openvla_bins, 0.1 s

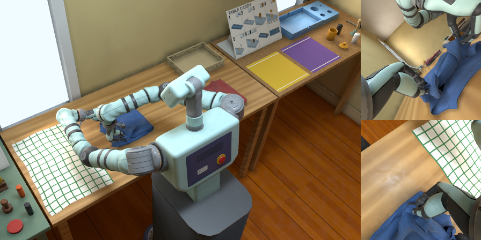R -285 86 1863, 52 20 83, -61 77 20, 1, tips 12 27 105, 18 41 105, 4 41 105. L -378 -5 1945, 49 37 79, -75 64 16, 1, tips 11 -29 105, 17 -42 105, 4 -43 107. Base. Camera 1491, 6 -68 -73

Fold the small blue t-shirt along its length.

128 129 129 129 130 127 0 128 128 128 128 128 128 128 128 128 128 128 129 128 128 128 0 128 128 128 128 128 128 128 128 128 128 128 128
